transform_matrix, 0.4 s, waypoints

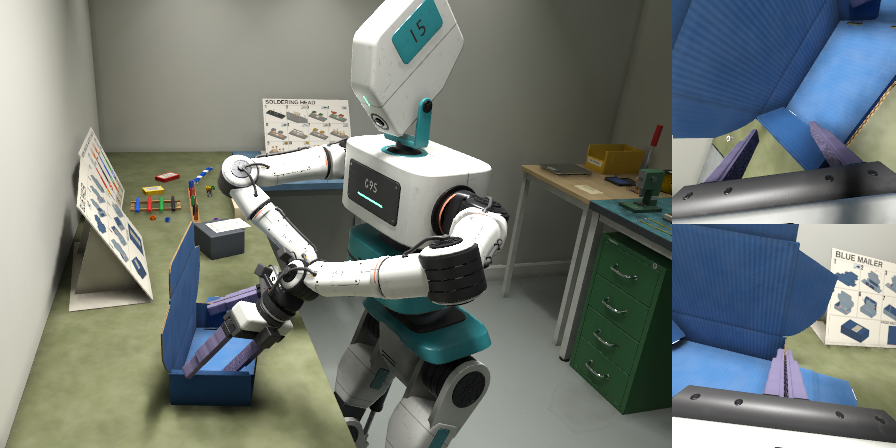R 457 -138 876, 89 -32 -33, -33 -94 2, 2. L 542 110 890, 57 -29 -77, -81 -32 -49, 95. Base. Camera 819 1014 1564, -47 -80 -36, -87 48 6
right matrix: 0.315 -0.326 0.891 0.457 -0.085 -0.945 -0.316 -0.138 0.945 0.023 -0.325 0.876; gripper: 0.002
left matrix: 0.103 -0.814 0.572 0.542 -0.903 -0.318 -0.290 0.110 0.418 -0.486 -0.768 0.890; gripper: 0.095
base: 0.000 0.000 0.000

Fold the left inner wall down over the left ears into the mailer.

right matrix: 0.349 -0.338 0.874 0.458 -0.072 -0.940 -0.334 -0.142 0.934 0.053 -0.352 0.866; gripper: 0.000
left matrix: 0.230 -0.739 0.633 0.554 -0.799 -0.515 -0.311 0.108 0.556 -0.434 -0.709 0.880
